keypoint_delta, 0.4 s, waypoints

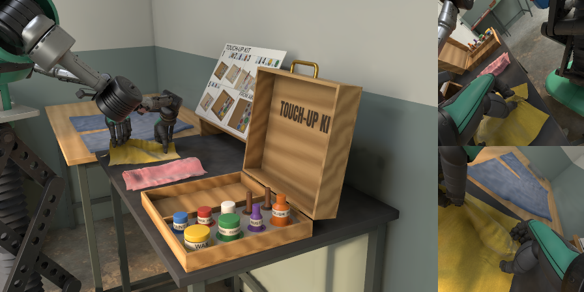R -226 494 1507, 0 100 0, -39 0 92, 58, tips 15 10 124, 21 84 125, 4 83 126, -13 84 121, -27 86 109. L -379 447 1431, 0 100 0, -43 0 90, 0, tips 16 -41 123, 22 -54 126, 5 -54 125, -12 -48 122, -28 -49 109. Base. Camera 509, -1 31 95, 100 3 0

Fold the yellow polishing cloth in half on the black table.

R500503500498501504502501496t500504500i500497500m500498499r500497500l500496500 Lt504466481i497524489m500510496r500500500l500500500 B500500500
